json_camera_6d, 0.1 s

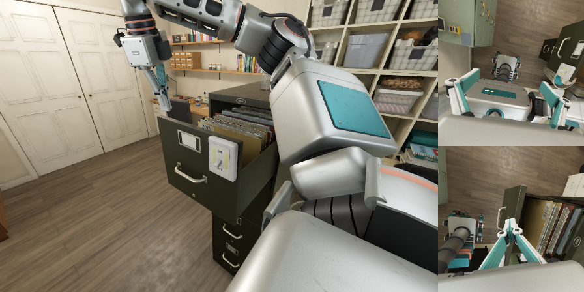R -156 -119 501, 8 76 65, 25 -64 72, 0. L -219 -94 83, 0 89 46, 62 -36 69, 144. Camera 470, 0 -89 -46
{"right": {"position": [-0.156, -0.119, 0.501], "rotation": [-0.965, -0.107, 0.238, 0.249, -0.644, 0.723], "gripper": 0.000}, "left": {"position": [-0.219, -0.094, 0.083], "rotation": [-0.783, -0.289, 0.551, 0.622, -0.362, 0.694], "gripper": 0.144}}

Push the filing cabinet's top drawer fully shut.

{"right": {"position": [-0.193, -0.094, 0.497], "rotation": [-0.950, -0.136, 0.280, 0.296, -0.676, 0.675], "gripper": 0.000}, "left": {"position": [-0.220, -0.094, 0.083], "rotation": [-0.783, -0.288, 0.551, 0.622, -0.363, 0.694], "gripper": 0.144}}
